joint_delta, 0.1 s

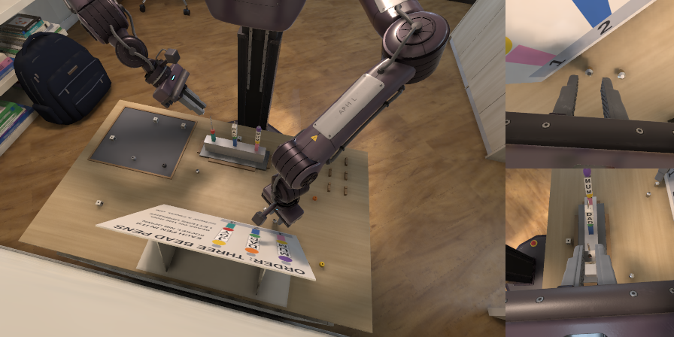R joints 91 71 -116 129 -35 13 -128, 340 -88 270, -3 70 -71, 100 5 0, 13. L joints 83 26 -117 69 -59 4 -85, 546 195 113, 0 0 -100, -64 -77 0, 28. Torso joints 736. Base. Camera 799 142 786, -50 -7 -86, -22 97 5

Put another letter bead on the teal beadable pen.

R492492500502509489503487 L499498500497500502500500 B500500500
